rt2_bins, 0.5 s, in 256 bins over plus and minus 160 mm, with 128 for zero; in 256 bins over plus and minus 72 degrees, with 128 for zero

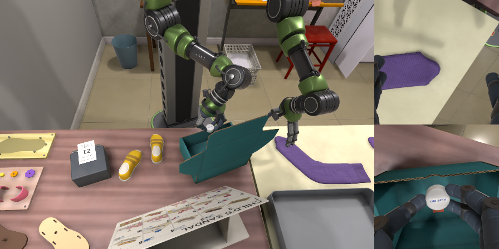R 468 -114 132, 0 4 -100, 0 100 4, 22, tips 0 -20 145, 12 19 146, -12 19 146. L 554 161 100, 0 0 -100, -100 0 0, 126, tips 0 75 145, 12 -74 147, -12 -74 147. Base. Camera 887 -406 795, -55 26 -79, 38 93 4

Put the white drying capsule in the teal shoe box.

0 134 127 62 127 128 128 240 128 128 128 128 128 128 128 128 128 128 128 128 128 128 128 0 128 128 128 128 128 128 128 128 128 128 128 128
